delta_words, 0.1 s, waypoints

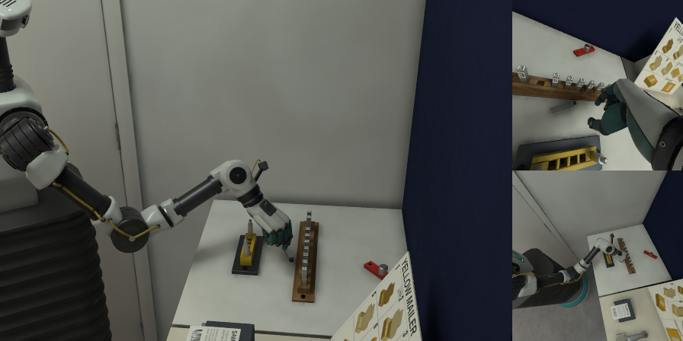R 45 1001 1418, 5 100 8, 84 0 -54, 16, tips 15 25 125, 15 69 126, 7 43 74, -10 40 66, -21 39 60. Base. Camera 1081, -1 48 88, 100 1 0

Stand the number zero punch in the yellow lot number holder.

R right 5 down 5 away 10 tipnear 6 ccw 8 tipleft 3 close 1t500501500i500500500m500500500r500500499l501500500 B500500500
